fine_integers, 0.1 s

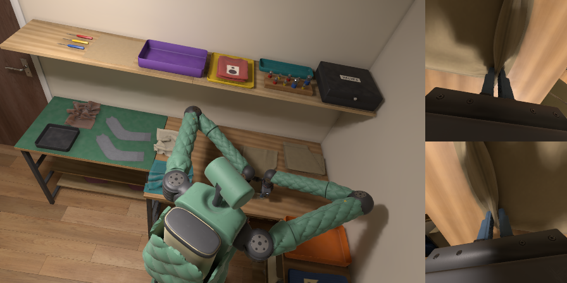R 566 -103 17, 0 0 -100, 87 49 0, 13. L 493 20 18, 1 0 -100, -87 -49 0, 9. Base. Camera -556 -218 1547, 61 30 -73, 57 -81 15
56551,-10255,1739,-15825,-27097,-56,1290,49320,1988,1846,-27094,15865,-104,904,0,0,0

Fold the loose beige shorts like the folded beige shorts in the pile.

56771,-10166,1417,-15854,-27113,-57,857,49350,2154,1437,-27135,15885,69,659,1,13,-1
